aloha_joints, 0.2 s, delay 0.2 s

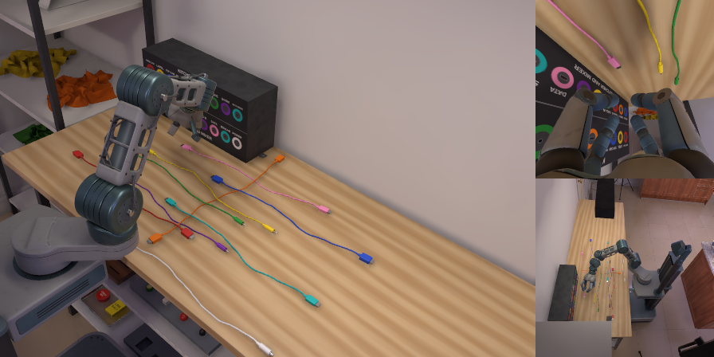R joints 45 -54 27 98 -38 22 -77, 631 150 126, 28 62 -73, -43 77 48, 35, tips 0 -27 158, 27 0 158, 0 28 157, -27 0 158. Torso joints 576. Base. Camera -324 -940 1026, 63 48 -62, 64 -77 5
[0.792, -0.950, 0.471, 1.716, -0.658, 0.389, -1.336, 0.22, 0.000, -0.027, 0.158, 0.027, 0.000, 0.158, 0.000, 0.028, 0.157, -0.027, 0.000, 0.158, 0.576, 0.000, 0.000, 0.000]

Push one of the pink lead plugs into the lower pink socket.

[0.676, -0.692, 0.731, 1.352, -0.987, 0.635, -1.431, 0.22, 0.000, -0.027, 0.158, 0.027, 0.000, 0.158, 0.000, 0.027, 0.157, -0.026, 0.000, 0.158, 0.576, 0.000, 0.000, 0.000]
